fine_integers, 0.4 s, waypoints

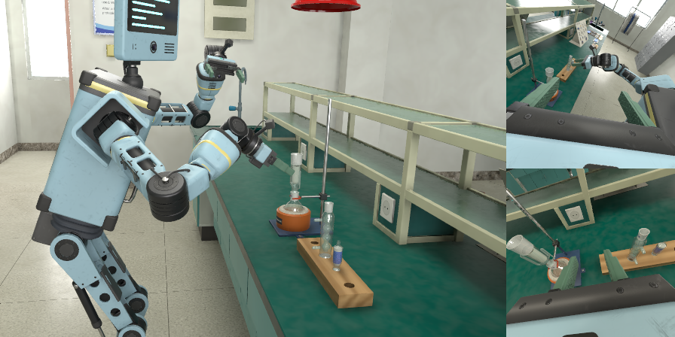R 550 -315 261, 83 3 -55, 2 -100 -2, 48. L 416 76 515, 12 -92 -38, -97 -19 15, 110. Base. Camera 173 -1636 592, 20 95 -24, 98 -19 3
55010,-31539,26066,-27475,-163,-14703,4829,41565,7567,51477,16857,-12478,9865,11000,0,0,0

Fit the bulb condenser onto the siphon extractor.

60125,-45151,21456,-28079,2828,-15350,4829,41549,7539,51487,16857,-12483,9864,11000,-10,-5,0
